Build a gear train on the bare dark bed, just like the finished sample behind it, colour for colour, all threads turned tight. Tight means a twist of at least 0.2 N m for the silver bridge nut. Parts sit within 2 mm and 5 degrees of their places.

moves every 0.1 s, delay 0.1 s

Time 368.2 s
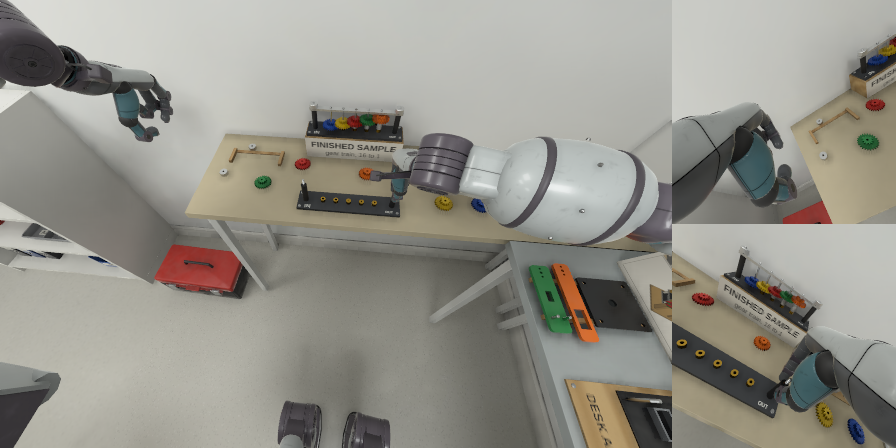C557 R540624355500600506510494599002t521542653i524573655m509555582e643566275 L400593375500600500489500401017t524469633i526415636m509446593e329537254

hold
Rt501505499i501495499
Rt500502500i500499500
Rt500499500i500501500m500500501
hold
Rt500499500i500501500
R500501500t500499500i500501500
Rt500497500i500504500
Rt500493500i499507500m500500502
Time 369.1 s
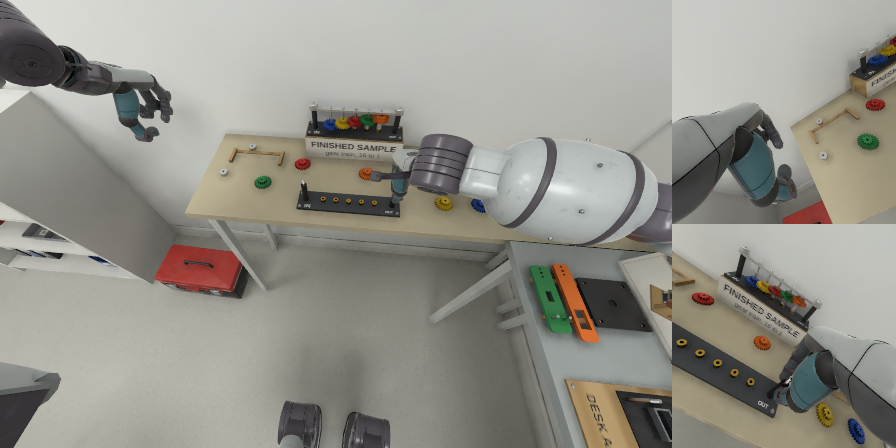C557 R540625354500600505510495599006t521540653i524575655m509555583e643566275 L400593375500600500489500401017t524469633i526415636m509446593e329537254

Rt500495500m500501504
Rm499501504
Rm500500503
Rm500500503
R500498500
R500485500t500501500m500500503
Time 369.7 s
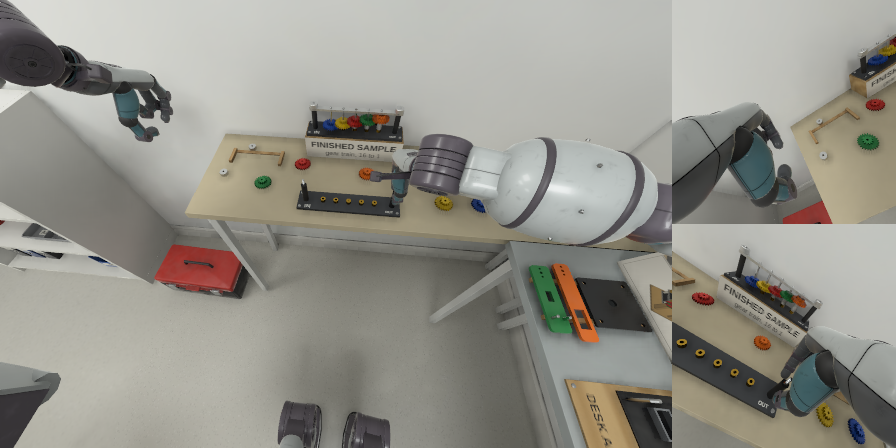C557 R540625355500600505510495599014t521535653i523582655m509556588e643566275 L400593375500600500489500401017t524469633i526415636m509446593e329537254

R502472502
R508466512500501501500e504481502
R516470522500503501500m500499502e505481501
R525482534500504502500e505487498
R531495541500505503500e503494497
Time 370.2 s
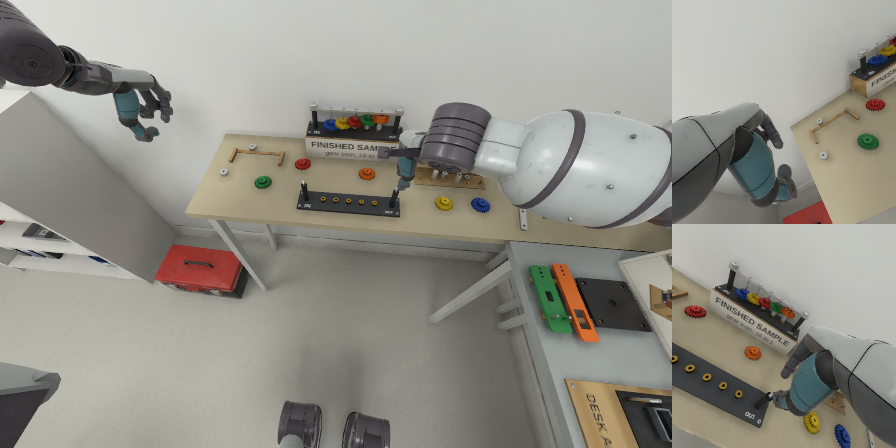C557 R546611363499600506513495599012t521535653i523582655m509555592e645559276 L400593375500600500489500401017t524469633i526415636m509446593e329537255

R534502545500506503500m500500501e503498497
R533503544501506503500e500499500
R532503543502506502500e499500501
R530503541502506502500e498501503
R526503534502505502500e497502503
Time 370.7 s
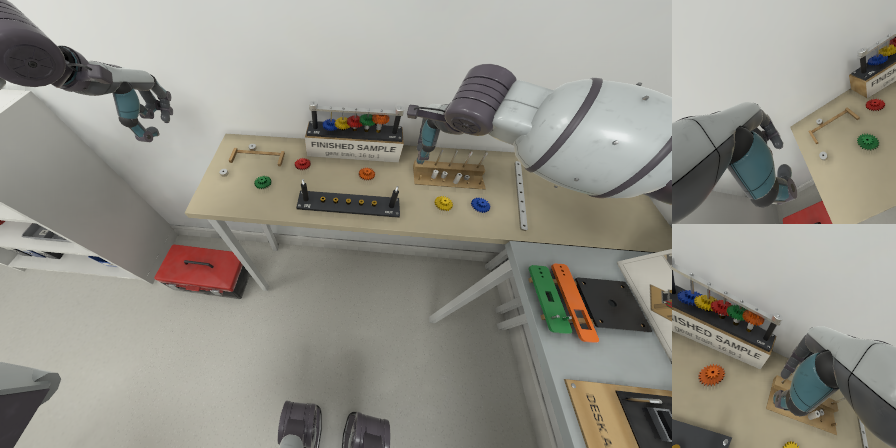C557 R561612383495600506523495597012t521536653i523582655m509555593e645558276 L400593375500600500489500401017t524469633i526415636m509446593e329537254

R520503526501504501500e498502503
R512501515e499501501
R504502505501501500500e500501500
hold
hold
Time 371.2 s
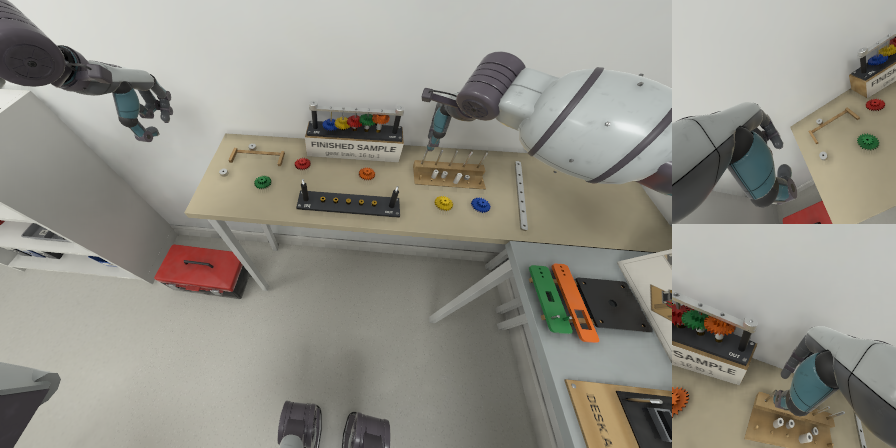C557 R567613392493599507527495596012t521536653i523582655m509555593e644559277 L400593375500600500489500401017t524469633i526415636m509446593e329537254

R500500500
hold
R500506500t500504500i500495500
R499516500t501504499i501495499
R499525500t500502500i500497500
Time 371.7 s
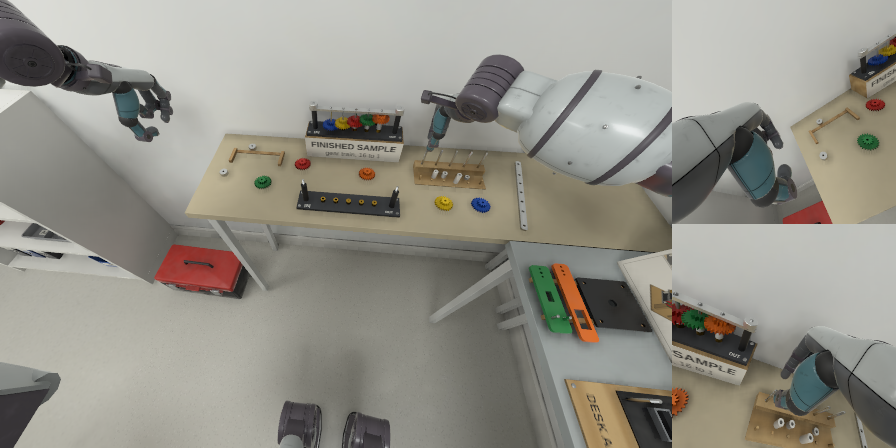C557 R567615392493599508527494596008t521538653i523578655m509555593e644560277 L400593375500600500489500401017t524469633i526415636m509446593e329537254

R500528500t500501500i500497500
R500526500t500503499i501495499m500500499
R500521500t500501500i500499500m499500500e498508499
R499514499i500501500e500502499
Rm500500501e500500500
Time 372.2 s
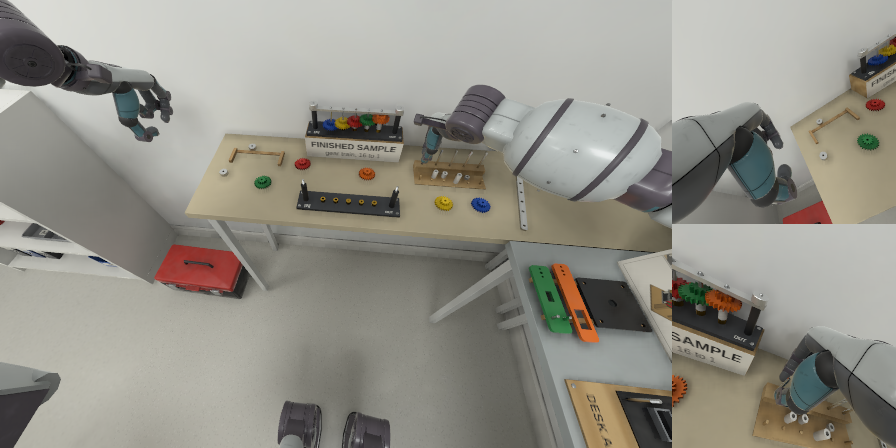C557 R567627392493599507527495596005t522540653i524575655m508555593e643565276 L400593375500600500489500401017t524469633i526415636m509446593e329537254

hold
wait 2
Rt500504500i500496500
Rt500505500i501495500
Rt500505500i501494500
Rt500505500i501494500
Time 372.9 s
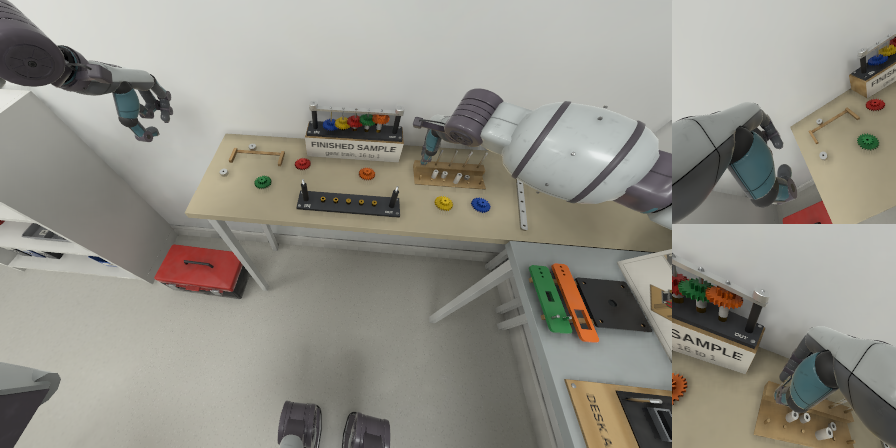C557 R567627392493599508527494596000t522544653i524572655m509555593e643565276 L400593375500600500489500401017t524469633i526415636m509446593e329537254

Rt500504500i501494500
Rt500504500i501494500
R500497500t500502499i500497499m500500499
R500492500t500504498i500495498m500500496
R498484500
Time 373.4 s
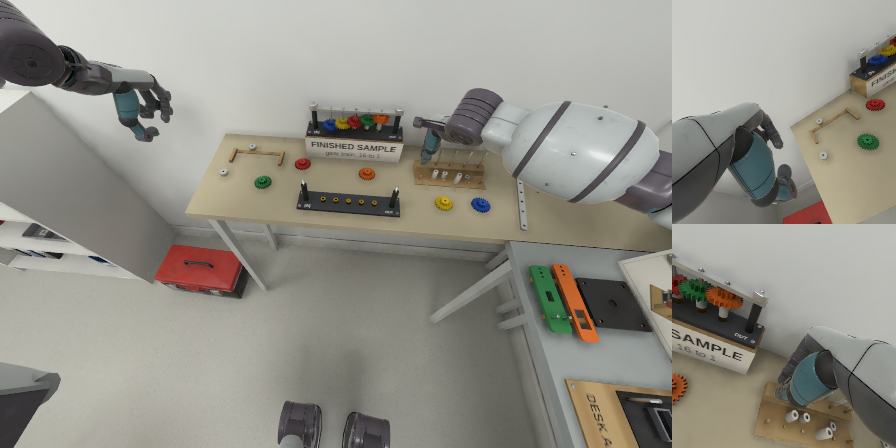C557 R567626392493599508527494596000t521545654i525568656m509555593e643564276 L400593374500600500489500401017t524469633i526415636m509446593e329537254

R494475498t501507498i501494498m500500496
R483474493500499500500m500500496
R468479486500497500500e495493509
R456486482500497500500t501506499m500500496e490496514
R453489480499497500500e487499516
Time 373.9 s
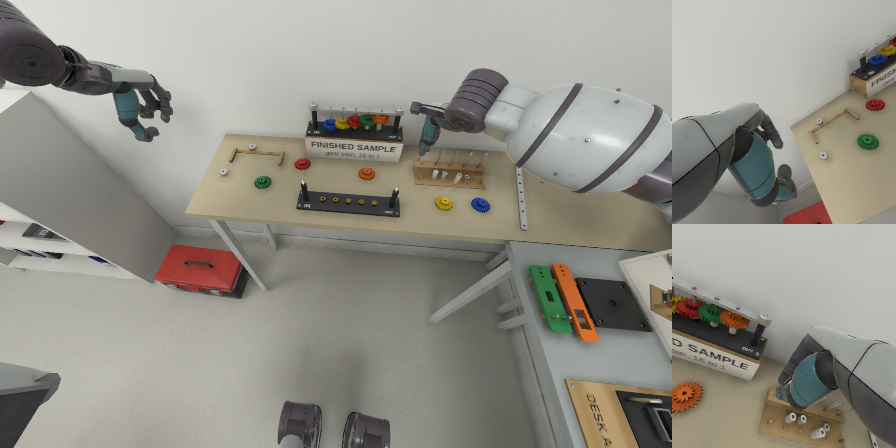C557 R555615387493599508525494597000t521546653i525568655m509555586e641561280 L400593375500600500489500401017t524469633i526415636m509446593e329537255

R452492479499497500500e485502517
R452492479500496500500e483503518
R452492479500496500500e481503519
R452492480499497500500e479503521
R451492480499497500500e477502522
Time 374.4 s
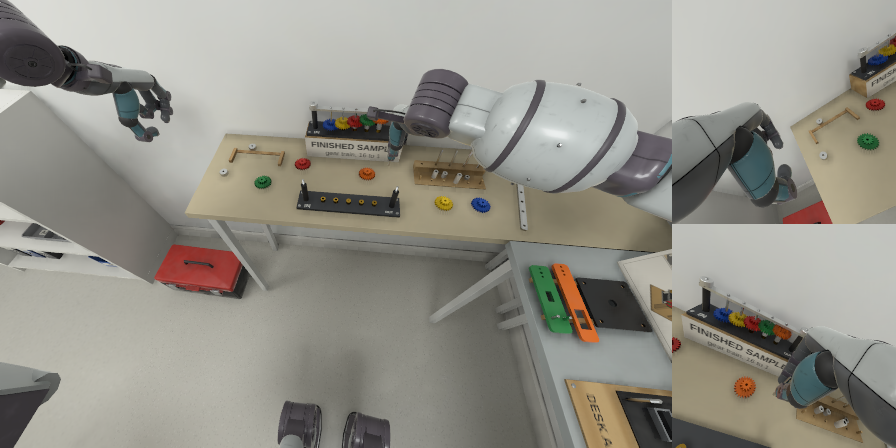C557 R533611377493599508519494598000t521546653i525568655m509555584e632563289 L400593375500600500489500401017t524469633i526415636m509446593e329537254

R451493479499497500500e475503522
R452491479500496500500e474502522
R452493479500496500500e472502522
R453493479500497500500e470502522
R454492481500497500500e468501522
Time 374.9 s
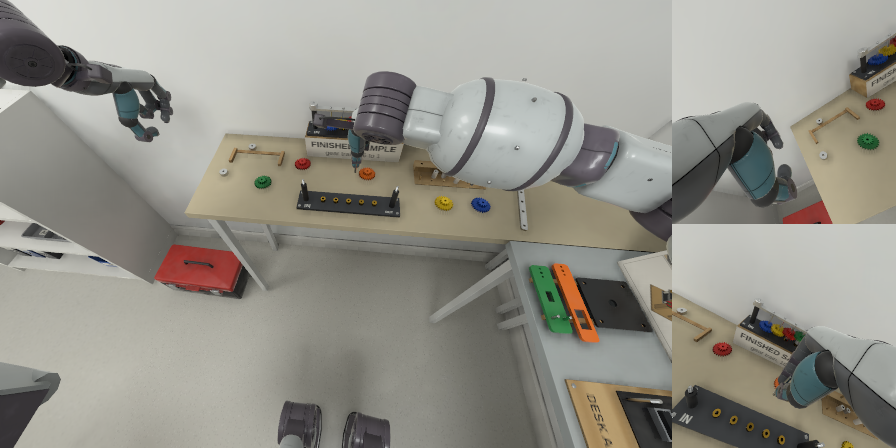C557 R506607366492599507513494599000t521546653i525568655m509555584e618564301 L400593375500600500489500401017t524469633i526415636m509446593e329537255

R459494483499497500500e471502519
R467495486e474501516
R479496490500499500500
R490499495500499500500
R498499499
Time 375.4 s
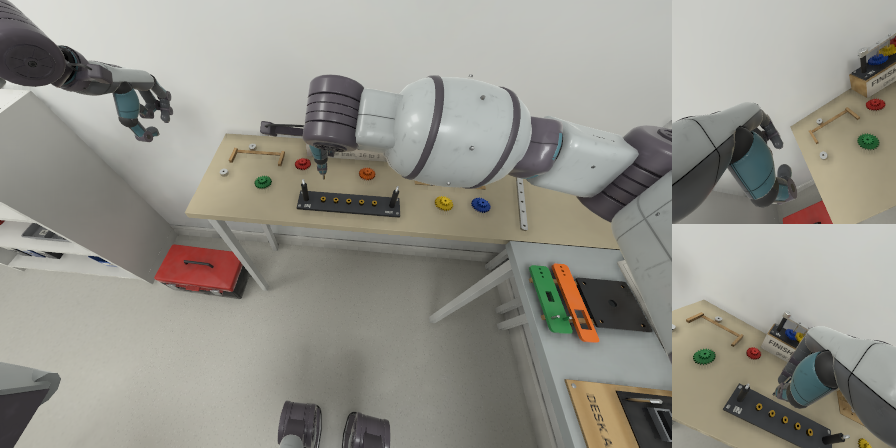C557 R492605359492599507510494599000t521546653i525568655m509555584e608564308 L400593374500600500489500401017t524469633i526415636m509446593e329537254

hold
hold
R500513500499500501500
R501526500
R501535500e502517493
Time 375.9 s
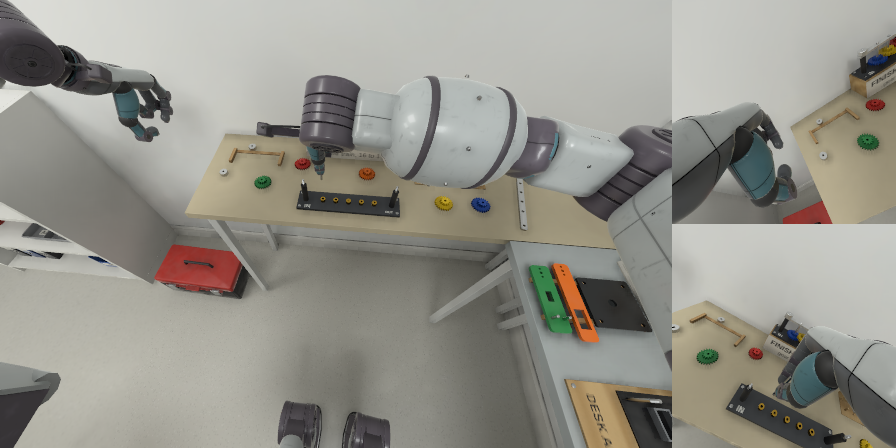C557 R492608359491599506510495599000t521546653i525568655m509555584e608568307 L400593375500600500489500401017t524469633i526415636m509446593e329537254

R501534501500500501500e502515493
R501531500e501514494
R500523500
R500512500
hold
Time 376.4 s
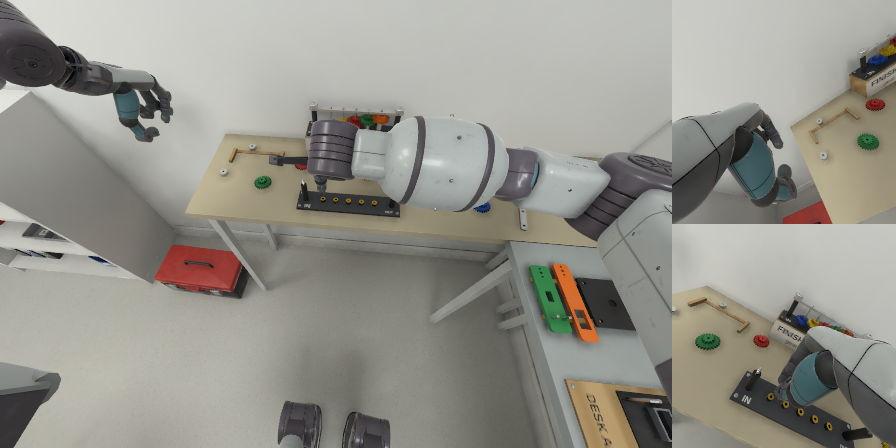C557 R492623359491599505510496599000t521546653i525568655m509555584e608574304 L400593374500600500489500401017t524469633i526415636m509446593e329537254

R500500500
hold
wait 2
R499501500
R499503500
R499505500
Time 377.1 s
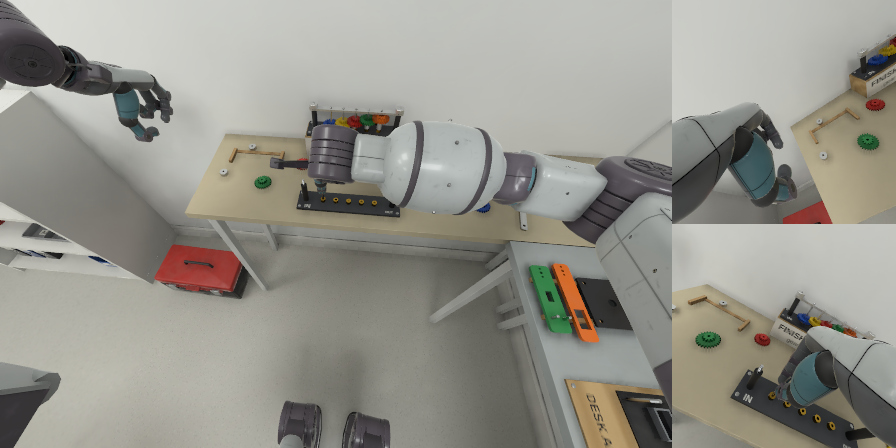C557 R492623360490599505510495599000t521546653i525568655m509555584e608574304 L400593375500600500489500401017t524469633i526415636m509446593e329537254

R500504500
hold
hold
hold
R500506500
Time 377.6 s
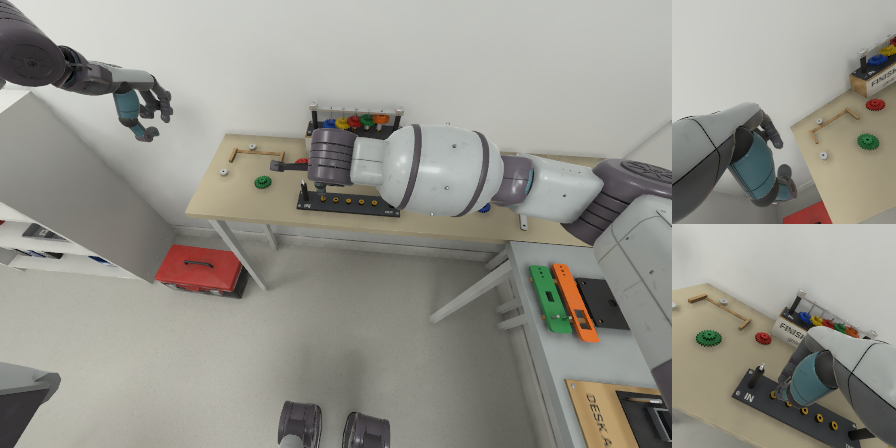C557 R491625360490599506510495599000t521546653i525568655m509555584e608575304 L400593375500600500489500401017t524469633i526415636m509446593e329537254

R500512500
R501511500
R501504500
hold
hold
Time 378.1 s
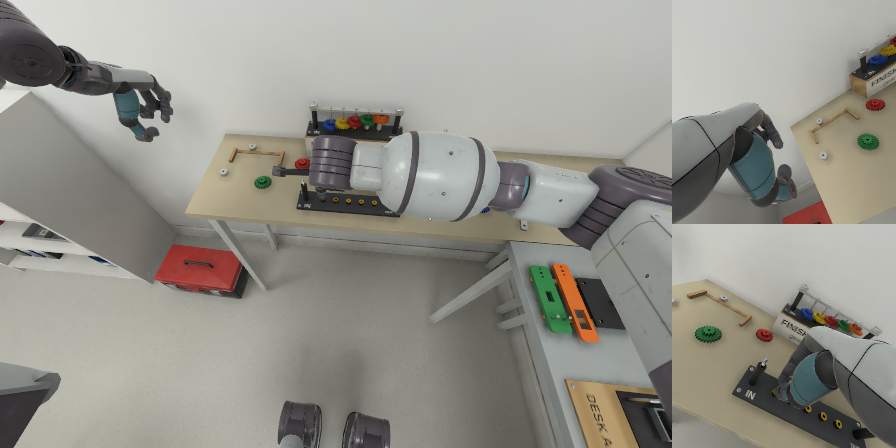C557 R492628360490599505510496599000t521546653i525568655m509555584e608577303 L400593375500600500489500401017t524469633i526415636m509446593e329537254

Rt502505499i501496499m500500499
Rt500502500i500499500
Rt500499500i500501500m500500501
Rm500500501
Rt500499500
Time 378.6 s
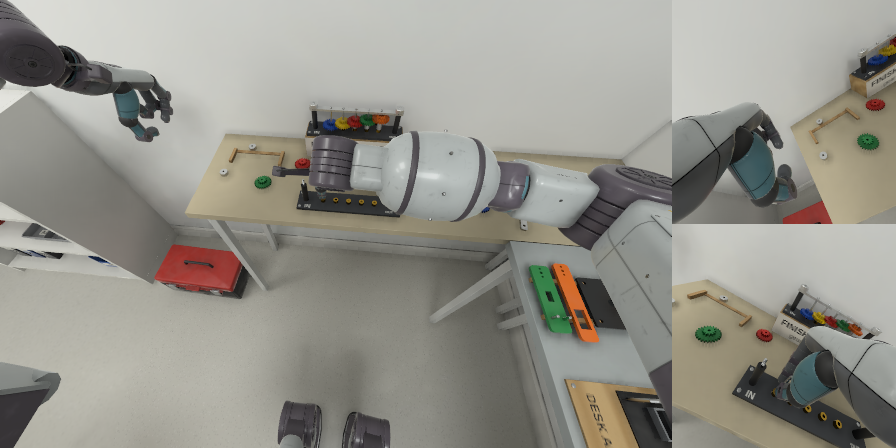C557 R492628360490599506510495599000t521546654i525569656m509555584e608577303 L400593375500600500489500401017t524469633i526415636m509446593e329537254

Rt500499500i500501500
Rt500497500i499503500
Rt500493499i499508499m500500502
Rm500499505
Rt500496500m500499506
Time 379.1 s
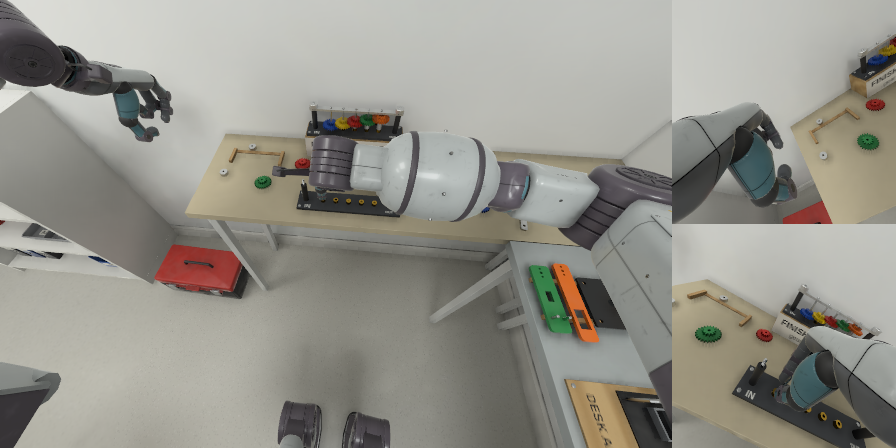C557 R492628360490599506510495599005t521540653i524575655m509555586e608577303 L400593375500600500489500401017t524469633i526415636m509446593e329537254

hold
Rm500500503
R500498500m500501502
R500485500m500501502e500490504
R501471501e502483506
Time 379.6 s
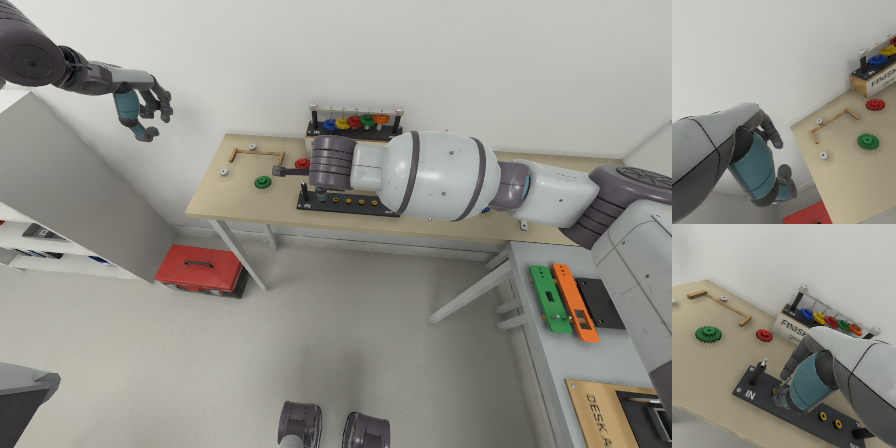C557 R492624360490599506510495599008t521538653i524577655m509555592e608576303 L400593374500600500489500401017t524469633i526415636m509446593e329537254

R511464505e509478503
R523467509e519479496
R537478514e529483487
R547490517e535487480
R553499519e538491475
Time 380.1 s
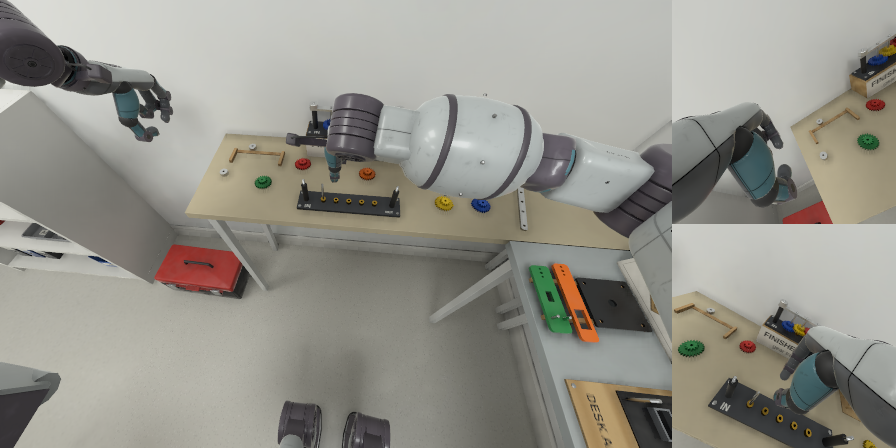C557 R505613365491599506510495599008t521538653i524577655m509555593e619566300 L400593375500600500489500401017t524469633i526415636m509446593e329537254

R553499520500500500500e536491474
R552499520e534491473
R552500519e531491473
R552501519e528492474
R553501519e526492475
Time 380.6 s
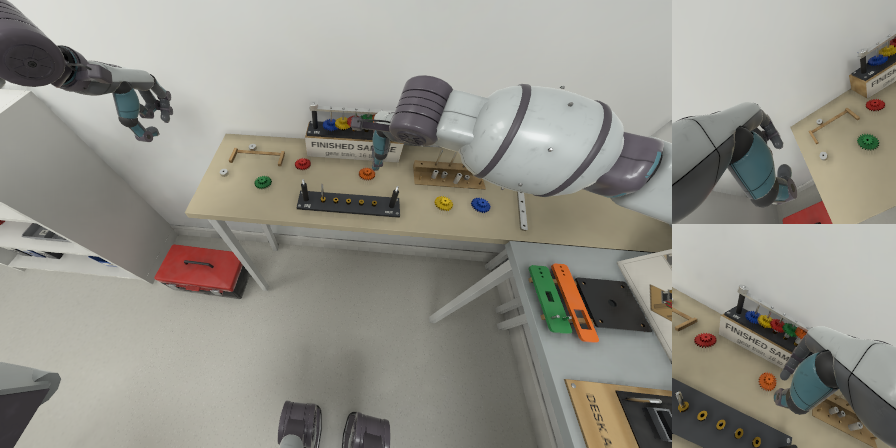C557 R532613375491599505510496599008t521538653i524577655m509555593e636562286 L400593375500600500489500401017t524469633i526415636m509446593e329537254

R552500519501500500500e523492476
R552500519e521492477
R552499519e519492478
R552500519e517494479
R551500518e514494482
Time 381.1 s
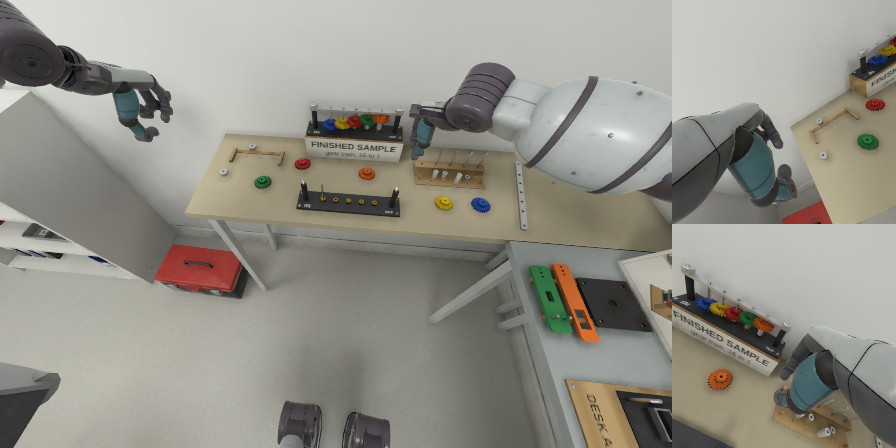C557 R559612384491599506509495599008t521538653i524577655m509555593e646558274 L400593375500600500489500401017t524469633i526415636m509446593e329537254

R548501517501500499500e512494484
R541500515
R531499512
R517501506500501500500
hold
